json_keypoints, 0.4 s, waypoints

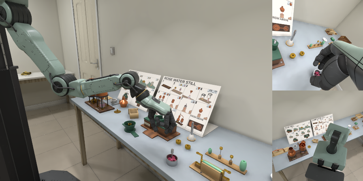R 792 -131 125, 7 -1 -100, 97 -22 7, 30, tips 20 32 149, 31 81 150, 8 81 150, -13 48 80. Base. Camera 740 -779 486, -9 96 -27, 100 9 -1
{"arm": {"points": [783.9, -129.3, 244.9, 768.1, -125.5, 123.4, 816.6, -136.5, 127.0], "thumb": [19.5, 31.7, 148.7], "index": [31.1, 80.7, 149.9], "middle": [8.5, 80.5, 150.0], "ring": [-13.4, 47.9, 79.8]}, "base": [0.0, 0.0, 0.000]}

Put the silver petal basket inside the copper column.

{"arm": {"points": [823.3, -193.4, 207.8, 809.8, -189.8, 86.0, 858.1, -202.7, 90.6], "ring": [-13.4, 47.8, 79.9]}, "base": [-0.3, 0.0, 0.000]}
